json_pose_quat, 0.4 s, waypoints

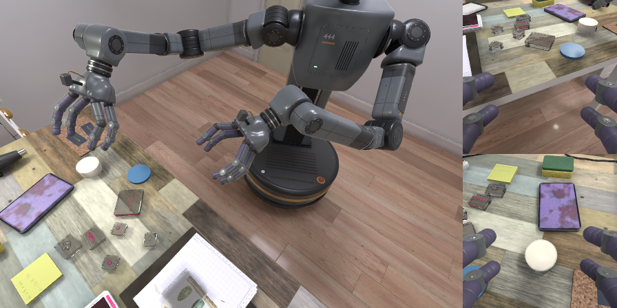R 624 -727 123, 69 -19 -70, -26 -97 0, 103, tips 22 -61 176, 22 61 176, -22 61 176, -22 -62 176. L 606 -362 84, 46 -73 -50, -85 -53 0, 108, tips 22 63 176, 22 -64 176, -22 -63 176, -22 63 176. Camera 1014 -267 609, -64 -7 -77, -15 99 4
{"right": {"position": [0.624, -0.727, 0.123], "rotation": [0.052, 0.913, -0.120, 0.387], "gripper": 0.103, "thumb": [0.022, -0.061, 0.176], "index": [0.022, 0.061, 0.176], "middle": [-0.022, 0.061, 0.176], "ring": [-0.022, -0.062, 0.176]}, "left": {"position": [0.606, -0.362, 0.084], "rotation": [0.239, 0.759, -0.419, 0.437], "gripper": 0.108, "thumb": [0.022, 0.063, 0.176], "index": [0.022, -0.064, 0.176], "middle": [-0.022, -0.063, 0.176], "ring": [-0.022, 0.063, 0.176]}}

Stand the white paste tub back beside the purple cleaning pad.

{"right": {"position": [0.607, -0.723, 0.138], "rotation": [0.053, 0.910, -0.119, 0.392]}}
